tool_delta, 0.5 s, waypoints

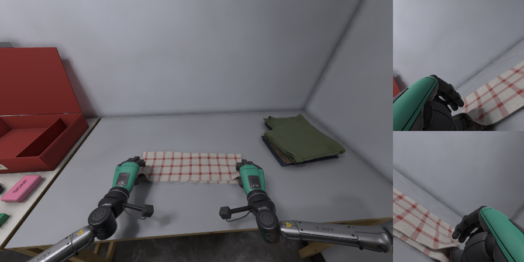R 166 483 335, 2 75 66, 2 -66 75, 13, tips 16 33 124, 21 60 124, 4 61 125, -13 59 122, -27 60 109. L -212 479 345, 1 74 68, -1 68 -74, 18, tips 14 -30 124, 20 -63 125, 4 -64 125, -12 -62 122, -28 -63 109. Base. Head 0 30. Camera 510, 0 64 77, 100 0 0

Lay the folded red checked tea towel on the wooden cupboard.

R500503497500500500516t500492501i500509502m500508501r500509500l500511500 L500497497500500500509t500505500i501495500m500496500r500494500l501492500 B500500500 E500499
